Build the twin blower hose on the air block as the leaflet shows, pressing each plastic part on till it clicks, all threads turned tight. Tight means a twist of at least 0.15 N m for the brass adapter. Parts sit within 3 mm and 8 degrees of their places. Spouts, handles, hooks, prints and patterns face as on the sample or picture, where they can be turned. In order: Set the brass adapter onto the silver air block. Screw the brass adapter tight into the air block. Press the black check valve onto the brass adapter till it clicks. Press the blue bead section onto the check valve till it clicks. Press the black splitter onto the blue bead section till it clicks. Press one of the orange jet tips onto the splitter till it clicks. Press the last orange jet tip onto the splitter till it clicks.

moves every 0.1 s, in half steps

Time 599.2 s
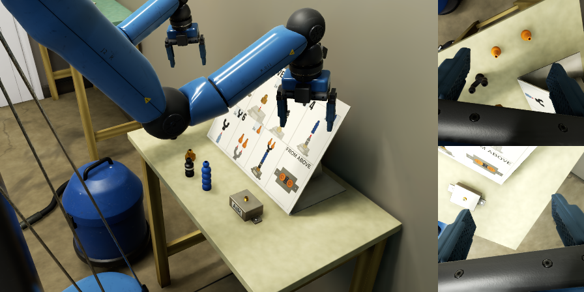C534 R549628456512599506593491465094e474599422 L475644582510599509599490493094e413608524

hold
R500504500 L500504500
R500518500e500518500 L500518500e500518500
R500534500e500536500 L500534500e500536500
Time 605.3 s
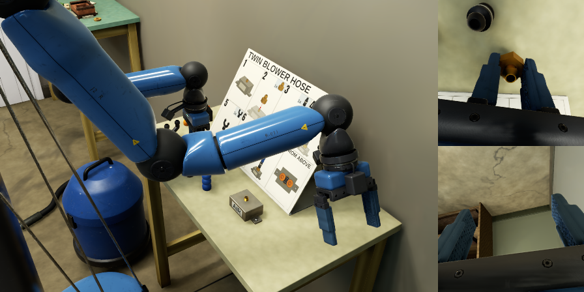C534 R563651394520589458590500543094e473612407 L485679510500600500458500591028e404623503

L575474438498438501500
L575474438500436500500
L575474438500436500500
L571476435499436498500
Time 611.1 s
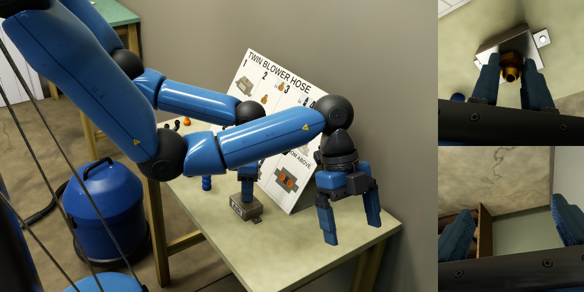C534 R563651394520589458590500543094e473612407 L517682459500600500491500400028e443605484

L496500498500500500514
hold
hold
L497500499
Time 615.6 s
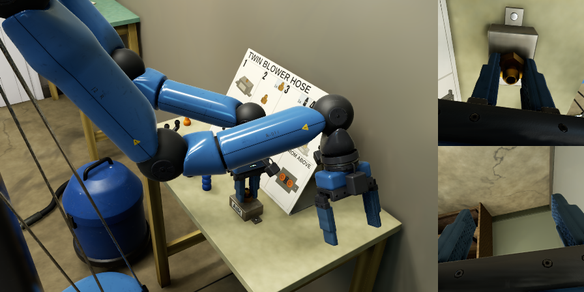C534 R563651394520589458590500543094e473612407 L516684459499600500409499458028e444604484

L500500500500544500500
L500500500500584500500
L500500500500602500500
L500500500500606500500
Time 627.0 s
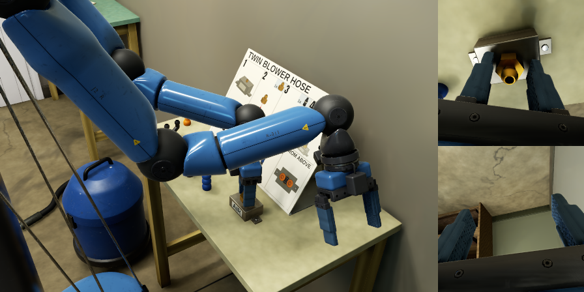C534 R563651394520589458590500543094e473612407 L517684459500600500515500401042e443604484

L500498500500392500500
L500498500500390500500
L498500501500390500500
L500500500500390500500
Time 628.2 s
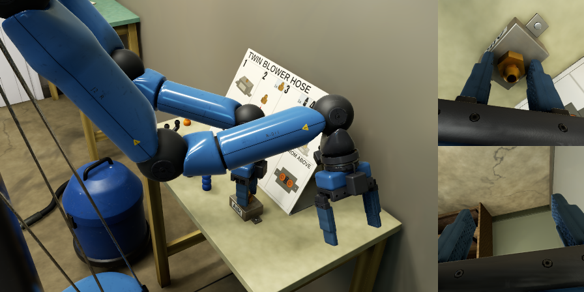C534 R563651394520589458590500543094e473612407 L517684459501600500537499593042e443604484

L500500500500390500500
L498500501500390500500
L498498501500390500500
L500500500500390500500
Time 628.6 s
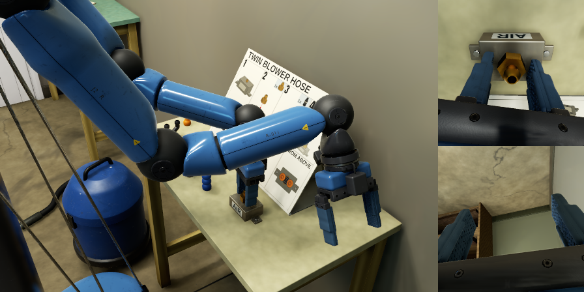C534 R563651394520589458590500543094e473612407 L517684459500600501456499590042e443604483

L500500500500390500500
L499498498500390500500
L500498500500390500500
L500500500500390500500
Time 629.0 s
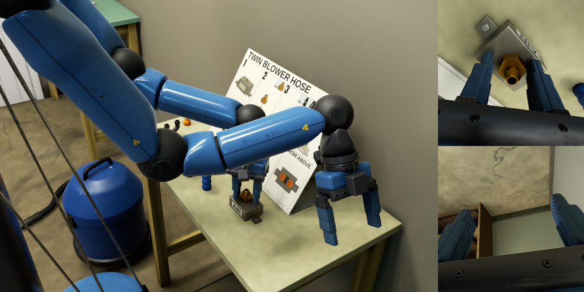C534 R563651394520589458590500543094e473612407 L517684459499600501407499537042e444604483

L500500500499390498500
L500498500499396498500
L498498501500426500500
L497500499500458500500
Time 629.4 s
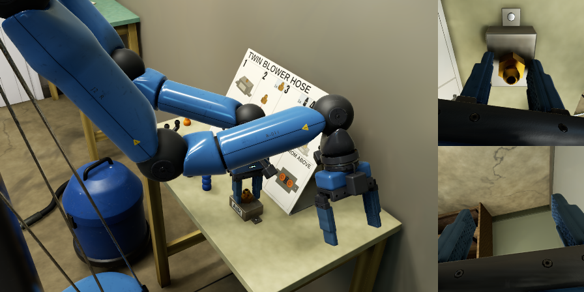C534 R563651394520589458590500543094e473612407 L517684459500600500407500463042e444604484

L499500498500482500500
hold
hold
L500500500500500500460
L500500500500500500460
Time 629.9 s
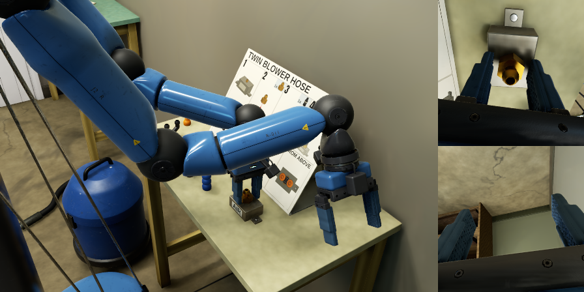C534 R563651394520589458590500543094e473612407 L517684459500600500409500459042e444604484

L500500500500500500460
L500500500500500500468
hold
hold
L500500500500508500500
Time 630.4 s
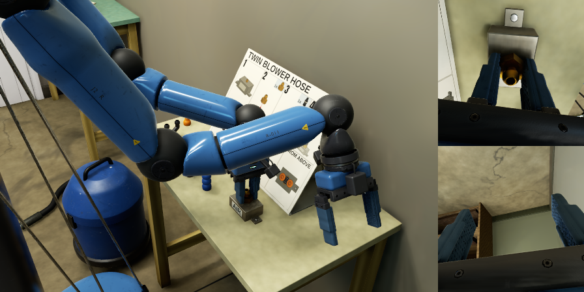C534 R563651394520589458590500543094e473612407 L517684459500600500409500459028e444604483

L500500500500542500500
L500498500500580500500
L500498500500598500500
L501498502500602500500
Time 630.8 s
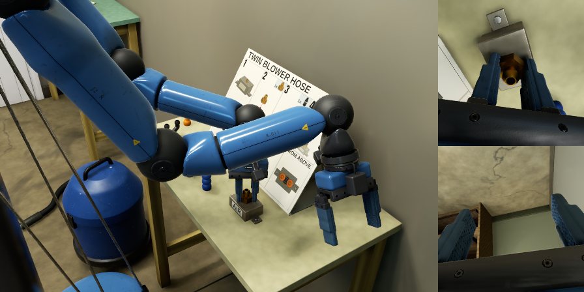C534 R563651394520589458590500543094e473612407 L516684459500600500400500508028e444604483

L501498502500600500500
L501498502500600500500
L503498501500602500500
L503498501500602500500
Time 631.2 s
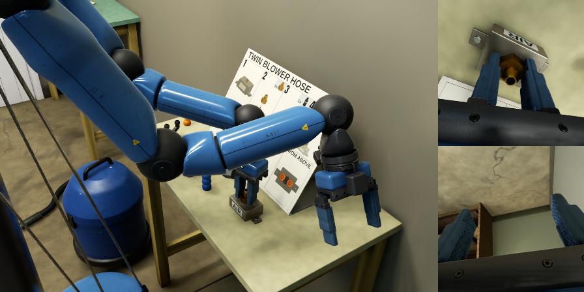C534 R563651394520589458590500543094e473612407 L516684459500600500434500575028e443604484

L503498501500600500500
L504498500500600500500
L504498500500602500500
L503498498500602500500
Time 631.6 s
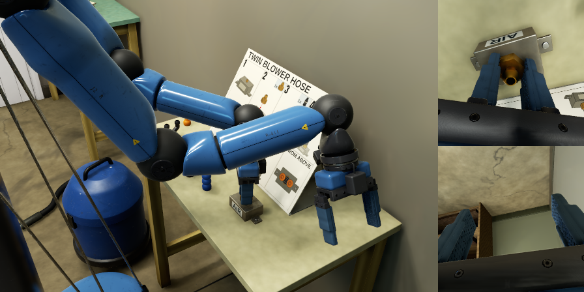C534 R563651394520589458590500543094e473612407 L516685459500600500495500600028e443604484

L503498498500600500500
L503498498500600500500
L505498497500602500500
L504498495500602500500
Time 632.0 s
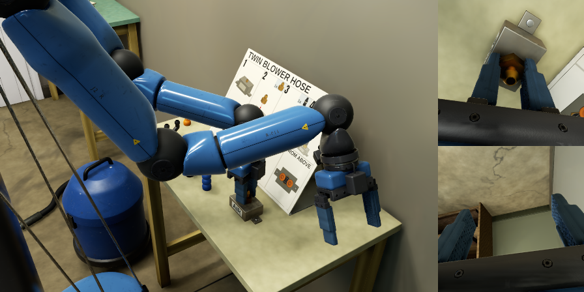C534 R563651394520589458590500543094e473612407 L516685460500600500573500568028e443605484

L504498495500602500500
L502498496500598500500
L501498495500586500500
L501498495500568500500
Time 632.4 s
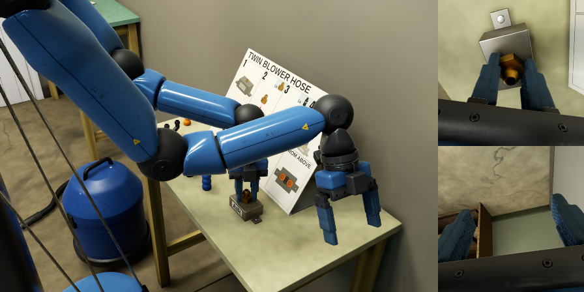C534 R563651394520589458590500543094e473612407 L516685460500600500600500503028e443605484

L501498495500538500500
hold
hold
L501498495500522500500
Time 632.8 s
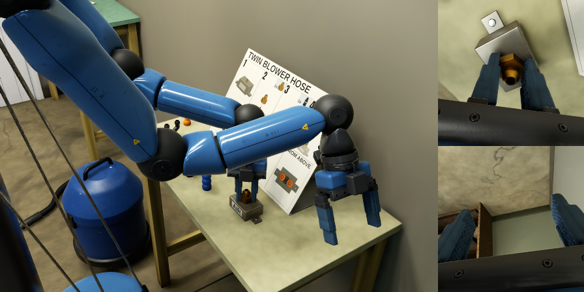C534 R563651394520589458590500543094e473612407 L516685460500600500599500487028e443604484

L501498495500542500500
L501498495500554500500
L501496495500556500500
L500496496500542500500
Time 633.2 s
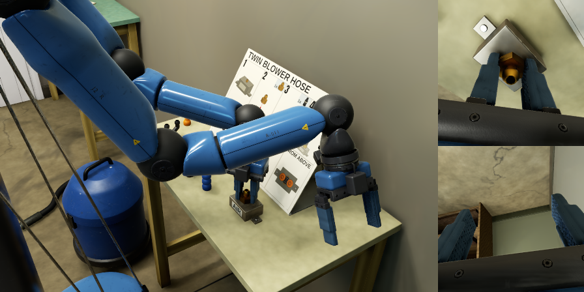C534 R563651394520589458590500543094e473612407 L516685459500600500590500456030e443604484

hold
hold
L502496499500510500516
hold
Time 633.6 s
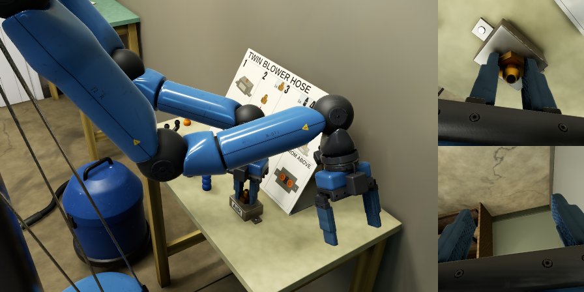C534 R563651394520589458590500543094e473612407 L516685459500600500587500451030e443604484

hold
hold
hold
L498500501500506500500
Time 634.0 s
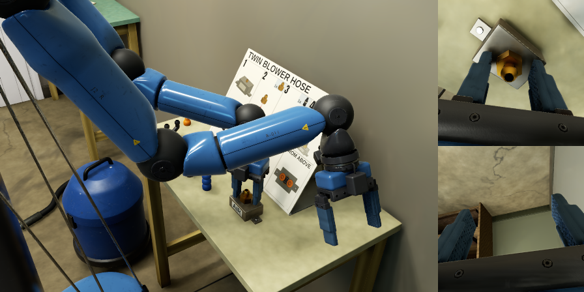C534 R563651394520589458590500543094e473612407 L517684459500600500586500448046e444604484

L498498501
L498478501
L497454502498496501500
L484436509495476503500
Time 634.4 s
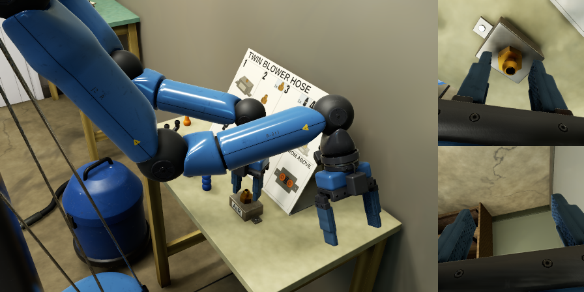C534 R563651394520589458590500543094e473612407 L516679459500600499586500448046e442606484

L470426520490456503505
L457434530486440504500
L449450535482428506500
L442466539481424504500
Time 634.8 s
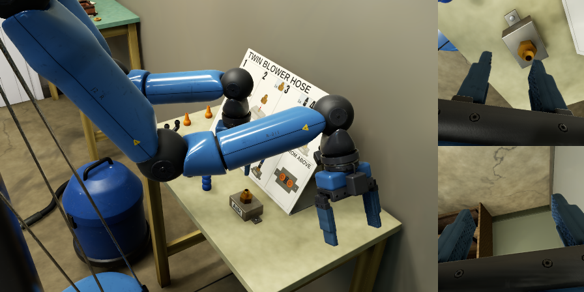C534 R563651394520589458590500543094e473612407 L508665465500599489599499488046e431613491

L439478543479424500500
L438488544480424498500
L437494546484422496500
L439498545484422493500
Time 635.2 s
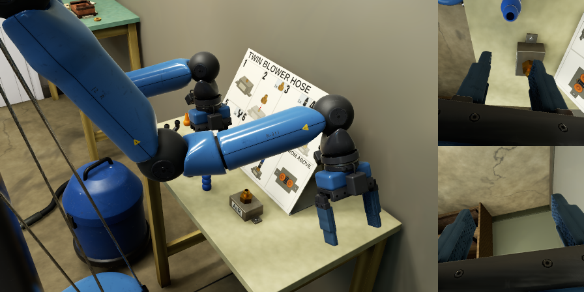C534 R563651394520589458590500543094e473612407 L495662475512597478589499545051e410622499

L440502547485424490500
L441508549486426488500
L442510551489424485500
L443516550493424483500
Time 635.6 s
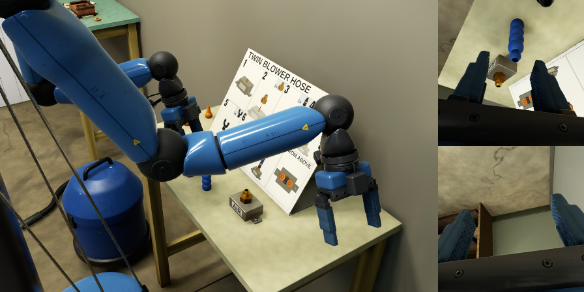C534 R563651394520589458590500543094e473612407 L482663485533592481550500587051e384624502

L443524550494428482500
L445536549495438484500
L454546543497450488500
L475546529499472494500
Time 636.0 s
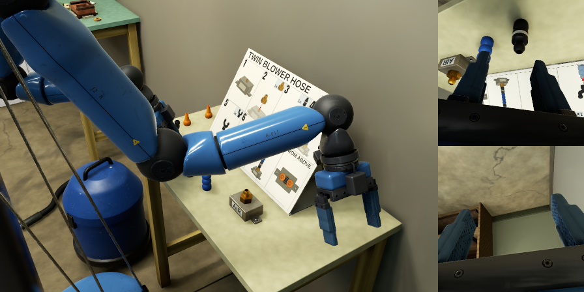C534 R563651394520589458590500543094e473612407 L470670496549587498504500600051e362620504

L496536514501490497500
L503520505
hold
L500500500
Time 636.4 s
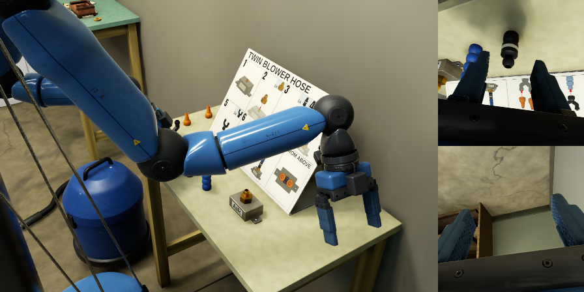C534 R563651394520589458590500543094e473612407 L470675498550586500500500600051e360619504

hold
L502500499
L513506499
R500500500 L525516499
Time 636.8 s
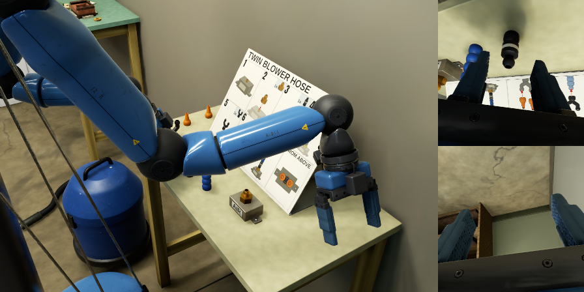C534 R563651394520589458590500543094e473612407 L471676498550586500500500600051e362620504

L530528499
L530536499
L530542499
L526546501
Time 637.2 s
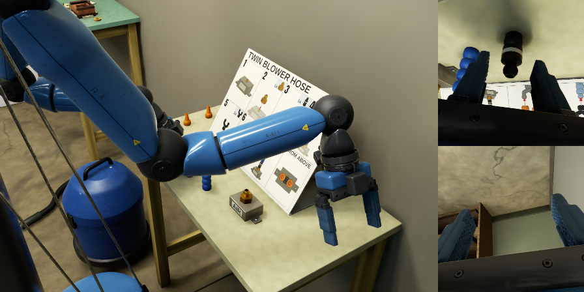C534 R563651394520589458590500543094e473612407 L478684497550586500500500600051e369622503

L522540501
L516528500
L509514499
hold
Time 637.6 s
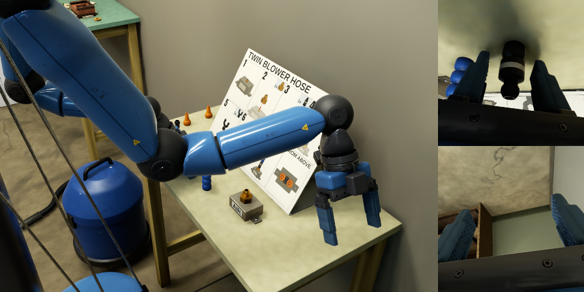C534 R563651394520589458590500543094e473612407 L481690498550586500500500600051e374623503

hold
L497498499498502501460
L498500501498502501460
L500500500500500500460
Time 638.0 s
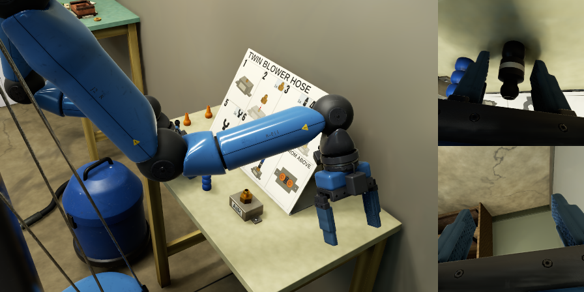C534 R563651394520589458590500543094e473612407 L481690498550587499501500600051e374623502

hold
L500500500500500500460
L500500500500500500470
hold
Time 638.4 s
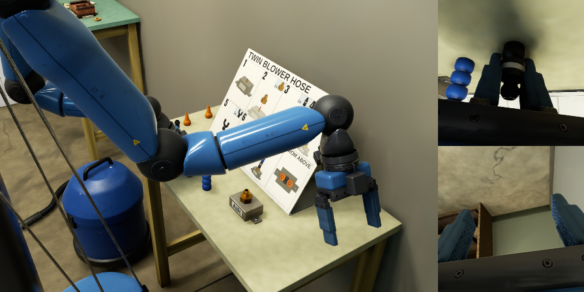C534 R563651394520589458590500543094e473612407 L481690498550587500500500600025e374623502

hold
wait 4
L500476500
L500450500500502500500
L508424498500508500500
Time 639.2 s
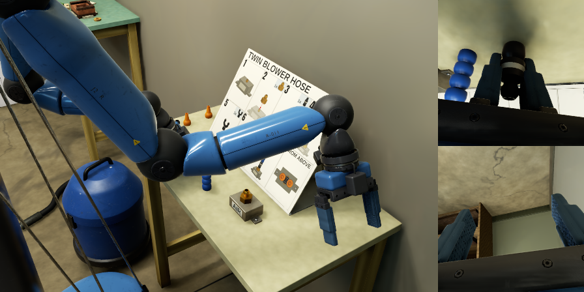C534 R563651394520589458590500543094e473612407 L481685498550587499501500600025e373622503

L519408493500512500500
L531402486500516500500
L540410474500520500500
L552430451500522500500
